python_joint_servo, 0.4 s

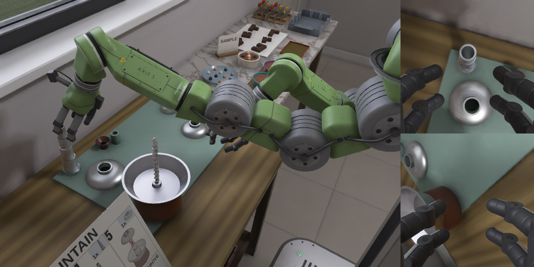R joints -49 -21 82 66 145 106 -33, 433 200 140, 42 46 -78, -52 -58 -63, 42, tips 18 -29 146, 18 29 146, -18 29 147, -18 -29 146. L joints 19 52 42 19 35 -108 123, 739 427 191, 39 12 -91, 31 -95 0, 54, tips 18 35 147, 18 -35 147, -18 -34 147, -18 35 147. Torso joints 666. Base. Camera 106 842 765, 40 -65 -64, -83 -55 5
right.servo_j([-0.854, -0.364, 1.423, 1.150, 2.539, 1.851, -0.575])
right.gripper.move(0.042)
right.move_thumb(0.018, -0.029, 0.146)
right.move_index(0.018, 0.029, 0.146)
right.move_middle(-0.018, 0.029, 0.147)
right.move_ring(-0.018, -0.029, 0.146)
left.servo_j([0.340, 0.912, 0.727, 0.335, 0.619, -1.889, 2.151])
left.gripper.move(0.054)
left.move_thumb(0.018, 0.035, 0.147)
left.move_index(0.018, -0.035, 0.147)
left.move_middle(-0.018, -0.034, 0.147)
left.move_ring(-0.018, 0.035, 0.147)
torso.move(0.666)
base.move(0.000, 0.000, 0.000)

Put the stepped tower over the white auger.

right.servo_j([-0.854, -0.363, 1.421, 1.149, 2.541, 1.849, -0.574])
right.move_index(0.018, 0.028, 0.147)
left.servo_j([0.336, 0.936, 0.618, 0.343, 0.556, -1.774, 2.096])
left.gripper.move(0.043)
left.move_thumb(0.018, 0.029, 0.147)
left.move_index(0.018, -0.030, 0.147)
left.move_middle(-0.018, -0.029, 0.147)
left.move_ring(-0.018, 0.030, 0.147)
